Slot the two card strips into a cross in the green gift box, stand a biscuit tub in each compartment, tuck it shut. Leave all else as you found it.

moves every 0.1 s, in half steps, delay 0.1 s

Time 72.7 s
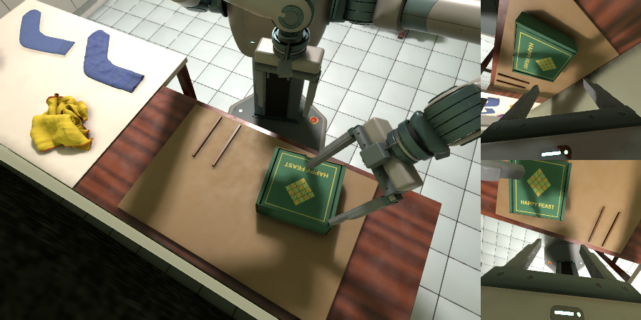C562 R515644361499600498406500534100e438552388 L530643305440579489526506403115e641598358

hold
hold
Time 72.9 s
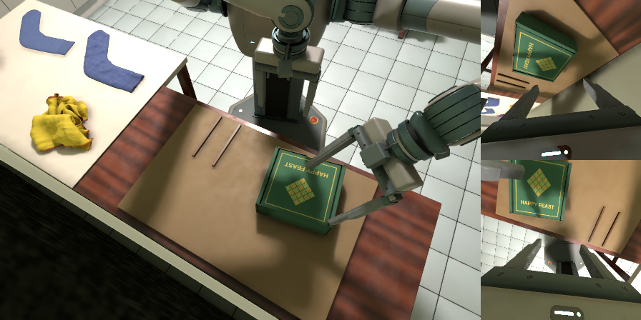C562 R515644361499600498406500534100e438552388 L530643305440579489526506403115e641598358

done
